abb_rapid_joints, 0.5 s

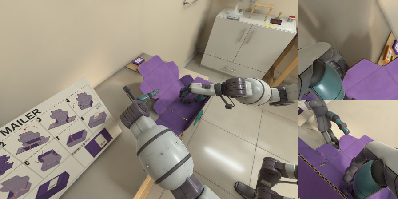R joints 51 22 -42 118 -4 -63 38, 718 28 826, 44 13 -89, 85 25 46, 1, tips 21 49 152, 30 71 154, 6 70 154. L joints 72 36 -34 77 89 -66 80, 865 150 880, -6 -99 -15, -58 -9 81, 70, tips 21 -13 154, 30 -103 155, 6 -103 154. Torso joints 414. Base. Camera 581 588 1416, 38 -56 -74, -82 -58 2
T_ROB_R: MoveAbsJ [50.8,22.1,-42.3,117.6,-3.8,-62.7,37.9], vmax, fine, tool0;
T_ROB_R: g_MoveTo 0.5;
T_ROB_R: Set_thumb [21.4,49.4,152.2];
T_ROB_R: Set_index [29.8,70.5,154.3];
T_ROB_R: Set_middle [5.7,70.2,154.5];
T_ROB_L: MoveAbsJ [71.8,35.8,-34.3,76.9,89.4,-66.3,80.1], vmax, fine, tool0;
T_ROB_L: g_MoveTo 70.1;
T_ROB_L: Set_thumb [20.9,-12.6,153.5];
T_ROB_L: Set_index [30.3,-102.8,154.6];
T_ROB_L: Set_middle [5.9,-103.3,154.2];
Set_torso [414.5];
Set_base [0.0,0.0,0.0];

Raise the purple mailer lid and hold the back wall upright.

T_ROB_R: MoveAbsJ [50.9,22.5,-42.8,116.8,-3.7,-62.1,38.4], vmax, fine, tool0;
T_ROB_R: g_MoveTo 24.7;
T_ROB_R: Set_thumb [21.6,25.8,156.7];
T_ROB_R: Set_middle [5.7,70.1,154.5];
T_ROB_L: MoveAbsJ [66.5,37.8,-33.7,89.7,86.1,-57.9,81.5], vmax, fine, tool0;
T_ROB_L: g_MoveTo 75.0;
T_ROB_L: Set_thumb [21.8,-11.0,153.5];
T_ROB_L: Set_index [30.3,-105.7,154.6];
T_ROB_L: Set_middle [5.9,-105.9,154.3];
Set_torso [413.5];
Set_base [0.0,-0.1,0.0];
